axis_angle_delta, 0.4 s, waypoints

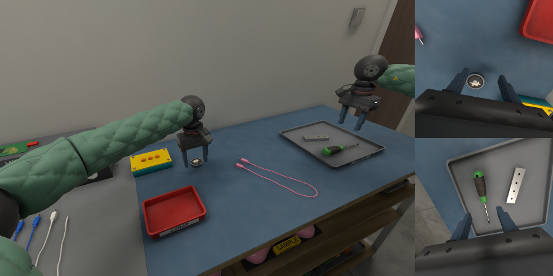R 552 -609 131, 0 0 -100, 98 -18 0, 56. L 787 -43 50, 0 0 -100, 15 99 0, 66. Base. Camera 267 210 487, 74 -44 -51, -53 -85 -4

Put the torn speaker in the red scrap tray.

right position: 0.1 0.0 -0.1
left position: 3.7 -2.3 0.6; rotation: -0.42 -0.90 -0.12 0.2
base: 0.0 0.0 0.0
